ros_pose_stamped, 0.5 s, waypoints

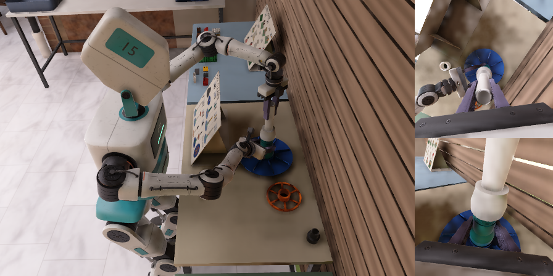R 558 272 84, 51 68 -53, 80 -60 0, 60. L 555 270 277, 0 -1 -100, 71 71 0, 36. Base. Camera 446 -817 1212, -11 70 -71, 99 11 -5
right_pose: {position: {x: 0.5578, y: 0.2724, z: 0.0843}, orientation: {x: -0.783, y: -0.391, z: -0.434, w: 0.215}}
right_gripper: {position: 0.0601}
left_pose: {position: {x: 0.5549, y: 0.2695, z: 0.2768}, orientation: {x: 0.384, y: 0.923, z: -0.002, w: 0.001}}
left_gripper: {position: 0.0356}
base: {forward: 0.0000, left: 0.0000, turn_left: 0.000}

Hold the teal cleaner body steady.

right_pose: {position: {x: 0.5576, y: 0.2724, z: 0.0842}, orientation: {x: -0.783, y: -0.390, z: -0.434, w: 0.215}}
right_gripper: {position: 0.0501}
left_pose: {position: {x: 0.5550, y: 0.2697, z: 0.2664}, orientation: {x: 0.086, y: 0.996, z: -0.002, w: 0.001}}
left_gripper: {position: 0.0255}
